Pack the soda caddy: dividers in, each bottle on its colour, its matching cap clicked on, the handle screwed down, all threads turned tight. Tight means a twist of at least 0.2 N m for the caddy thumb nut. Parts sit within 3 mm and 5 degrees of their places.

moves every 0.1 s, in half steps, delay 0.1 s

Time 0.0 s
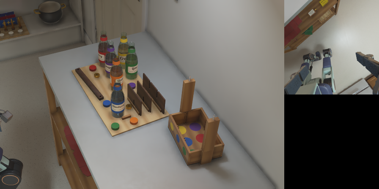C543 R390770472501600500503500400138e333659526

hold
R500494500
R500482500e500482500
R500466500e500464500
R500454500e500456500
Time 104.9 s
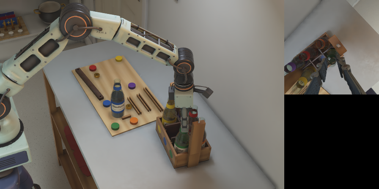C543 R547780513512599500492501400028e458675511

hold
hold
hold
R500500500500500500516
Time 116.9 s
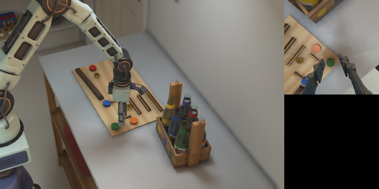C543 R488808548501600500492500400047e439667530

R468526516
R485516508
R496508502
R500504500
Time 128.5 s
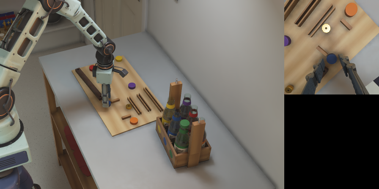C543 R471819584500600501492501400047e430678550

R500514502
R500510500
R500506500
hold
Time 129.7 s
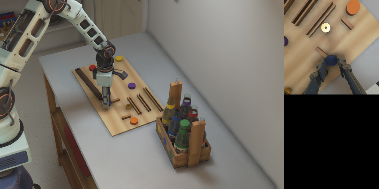C543 R471821584501600501492501400032e431680551

R500490498
R502470496
R516456488
R533452474
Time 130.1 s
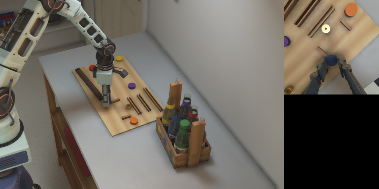C543 R472817584501600501492501400032e430678550

R549452458e510476469
R561448447
R563444445
R565442443
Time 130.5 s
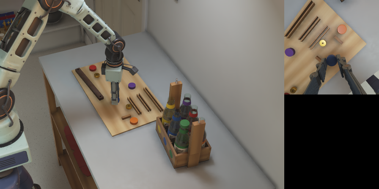C543 R483806574501600501492501400032e432672543

R565444443
R567444446
R567444446
R567444446
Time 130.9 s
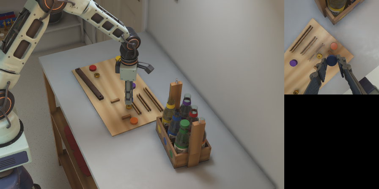C543 R498794562501600501492501400032e436667534

R565446443
R567444444
R567444446
R567444444
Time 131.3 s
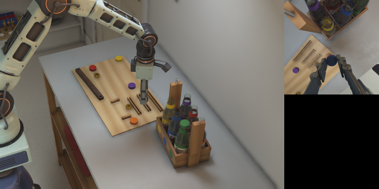C543 R512781550501600501492501400032e440666526

R569450444
R571458446
R573470448
R575482449
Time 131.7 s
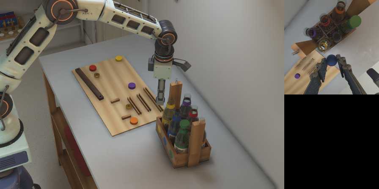C543 R527771538500600501492501400032e446668520

R568496456
R552504466
R533508480
R513508493
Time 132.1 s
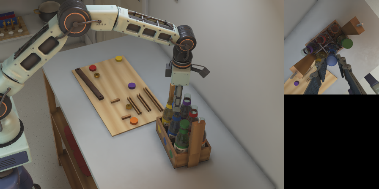C543 R540770529500600501492501400032e456675516

R502506500
hold
hold
R500500500
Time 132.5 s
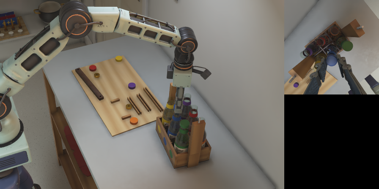C543 R541771529501600501492501400032e457676516

hold
hold
R498508500
R498516502
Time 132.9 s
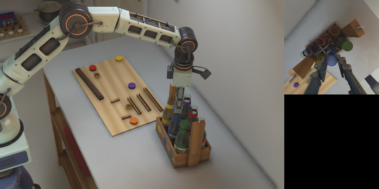C543 R541771529501600501492501400032e457676516

R498520502
R500522502
R500528500
R500532500
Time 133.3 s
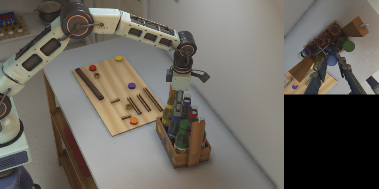C543 R541776529501600501492501400032e458677516

R500536500
R500542500
R500536500
R498528500
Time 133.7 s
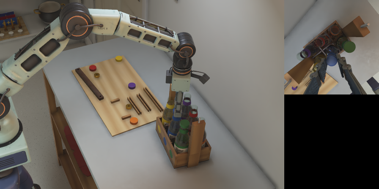C543 R541776529502600501492501400032e458678516

R500520500
R500514500
hold
hold
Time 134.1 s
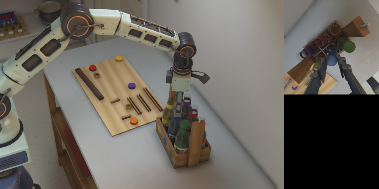C543 R541776529501600501492501400032e458678516

R502502500
hold
hold
hold
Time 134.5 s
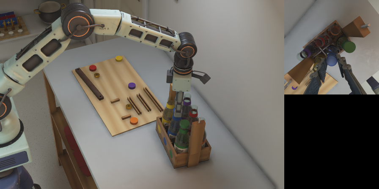C543 R541776529501600501492501400032e458678516

R500500500
hold
hold
hold
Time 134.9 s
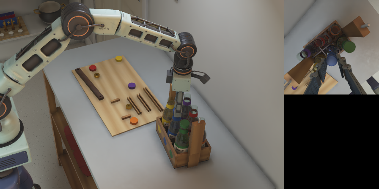C543 R541776529501600501492501400032e458678516

hold
R500500500500500500515
hold
hold
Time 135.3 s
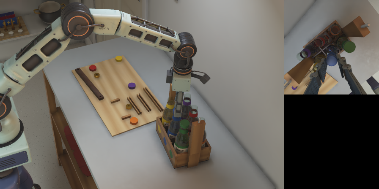C543 R541776529501600501492501400034e458678516

hold
hold
hold
R500490502
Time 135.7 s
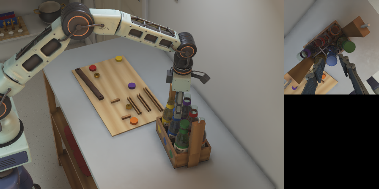C543 R541776529501600501492501400047e458678516

R496472503
R482464514500502498500
R462472534500504498500
R447488554498506498500
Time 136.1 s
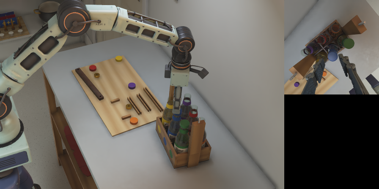C543 R538770531502600501491501400047e456675516

R439504571498506496500
R440522581500508496500
R446536584500508498500
R455546585498508498500
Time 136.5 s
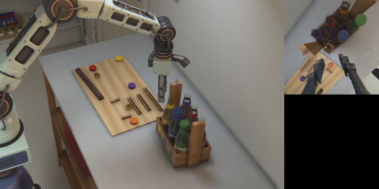C543 R525773547505600501486501401047e446668523

R461552588498508498500
R463552588500508496500
R465552586500508496500
R465552586498508496500
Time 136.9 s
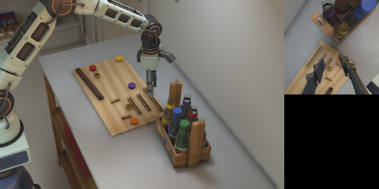C543 R517784566507600499480501402047e442672533

R465554588498508496500
R465552588500508496500
R465552586500508496500
R465552586500508496500
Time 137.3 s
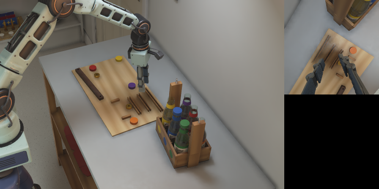C543 R509795585509600498473500404047e439680545

R465554588500508496500
R468552585500506498500
R468550583500506498500
R473542571
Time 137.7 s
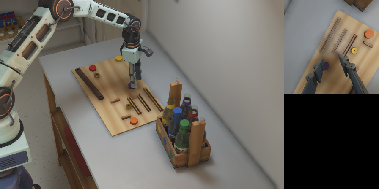C543 R502807604511599496468500405047e436692557

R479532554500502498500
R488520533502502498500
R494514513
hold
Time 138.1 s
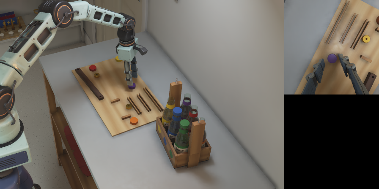C543 R497813614512599496466501406047e434702563

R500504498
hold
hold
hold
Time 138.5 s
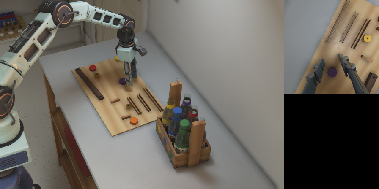C543 R497814614512599497466501406047e434702563

R478498515
R456494529
R452492532
R465494526
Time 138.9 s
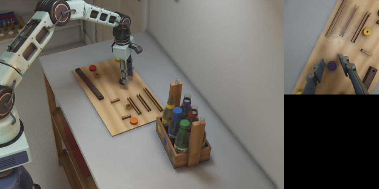C543 R491813618512599497466501406047e431701564

R482502514
R494506503
R500506500
hold
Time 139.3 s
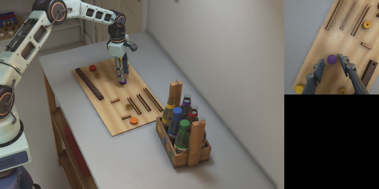C543 R488813620512599497466501406047e428701566

hold
hold
R496512502
R491524505
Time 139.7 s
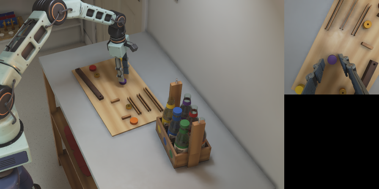C543 R488814621512599497466501406047e428702566

R493528505
R498522502
R500518500
R500516500
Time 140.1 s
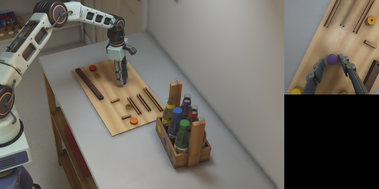C543 R487819621512599497466501406047e428705567

R500510500
R500504500
hold
hold
